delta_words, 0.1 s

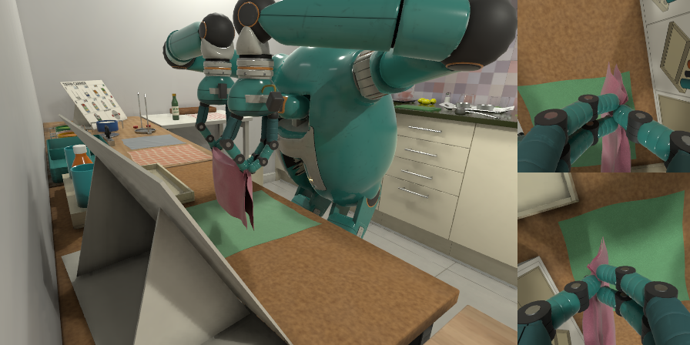R -92 159 691, -2 100 -2, 92 3 39, 0, tips 0 -12 147, 12 1 147, -12 0 146. L -9 159 518, -2 100 0, -92 -2 -38, 0, tips 0 17 143, 12 5 143, -12 6 144. Base. Camera 1138, 0 32 95, 100 -1 0

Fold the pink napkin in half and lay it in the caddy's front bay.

R right 2 near 1 tipaway 0 open 1t500524488i500484492m500485492 L right 2 near 1 tipaway 0t500488495i500508495m500508496 B499482469
